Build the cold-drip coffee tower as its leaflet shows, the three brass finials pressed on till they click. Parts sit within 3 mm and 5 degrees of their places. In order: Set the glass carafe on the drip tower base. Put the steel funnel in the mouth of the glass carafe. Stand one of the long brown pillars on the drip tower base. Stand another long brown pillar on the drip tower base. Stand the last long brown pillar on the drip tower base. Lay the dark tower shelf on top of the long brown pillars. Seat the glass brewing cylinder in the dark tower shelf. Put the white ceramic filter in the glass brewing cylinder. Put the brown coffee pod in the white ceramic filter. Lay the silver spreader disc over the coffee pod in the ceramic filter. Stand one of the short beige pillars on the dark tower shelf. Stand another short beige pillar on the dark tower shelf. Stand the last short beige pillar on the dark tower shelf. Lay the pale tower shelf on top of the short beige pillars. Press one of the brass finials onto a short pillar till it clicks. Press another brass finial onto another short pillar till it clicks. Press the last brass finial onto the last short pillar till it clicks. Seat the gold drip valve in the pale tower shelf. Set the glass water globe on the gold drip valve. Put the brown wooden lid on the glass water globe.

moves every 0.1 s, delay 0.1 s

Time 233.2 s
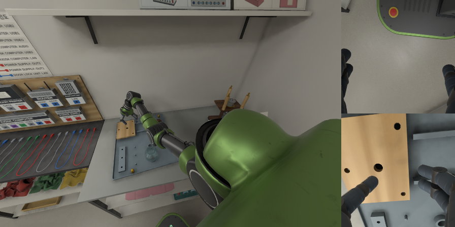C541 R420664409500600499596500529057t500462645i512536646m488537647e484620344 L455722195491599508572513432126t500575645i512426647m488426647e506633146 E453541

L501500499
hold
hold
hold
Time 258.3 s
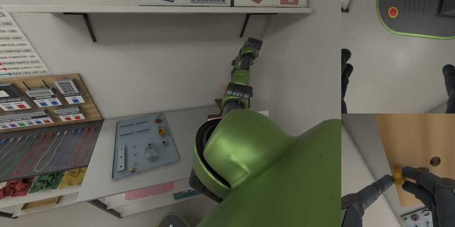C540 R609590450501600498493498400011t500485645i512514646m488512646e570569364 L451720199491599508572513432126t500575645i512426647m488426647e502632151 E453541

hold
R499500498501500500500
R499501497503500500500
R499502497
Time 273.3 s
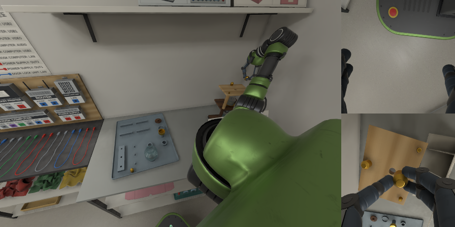C540 R621577426507599514543510410011t500486644i512514646m488514646e584581353 L451720199491599509572513432126t500575645i512426647m488426647e501632152 E453541

R525535488500504499500
R513537494
R505530497
R500517498
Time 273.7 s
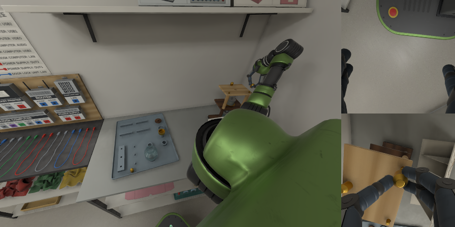C540 R628589424508599514540509409011t500486644i512514646m488514646e586590350 L451720199491599508572513432126t500575645i512426647m488426647e501632152 E453541

R499507499
R499501499
hold
hold
hold
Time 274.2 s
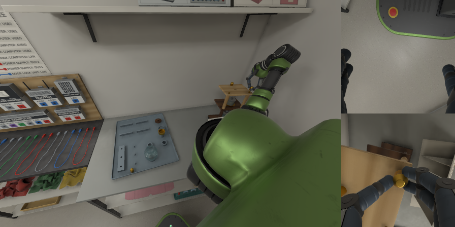C540 R629591423508599514540509409011t500486644i512514646m488514646e586591349 L451720199491599508572513432126t500575645i512426647m488426647e501632152 E453541

hold
R497499500
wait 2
Rt500511496m500487494
R499499499
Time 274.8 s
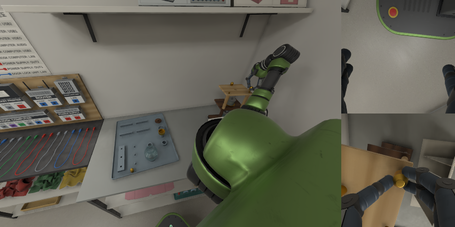C540 R628591424508599514540509409011t500486644i512514646m488513646e586592350 L451720199491599508572513432126t500575645i512426647m488426647e501632152 E453541

hold
R499499499499500501500
R499501500495500501500
R500503500492500502500
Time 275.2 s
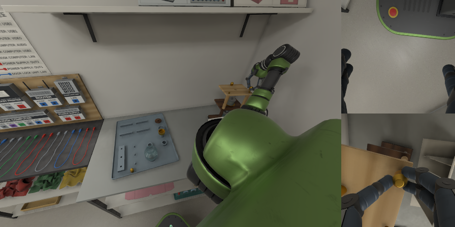C540 R628591423508599512540508409011t500486644i512513646m488513645e586590350 L451720199491599509572513432126t500575645i512426647m488426647e501632152 E453541

R499504500t500512495m500489495
R499504499496500501500
R499503499
R499503499
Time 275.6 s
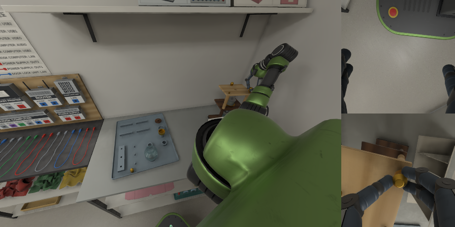C540 R628593423506600506540503408011t500486644i512513646m488513645e585587351 L451720199491599508572513432126t500575645i512426647m488426647e501632151 E453541

R499503499
R499504499
R499504499
R499503499
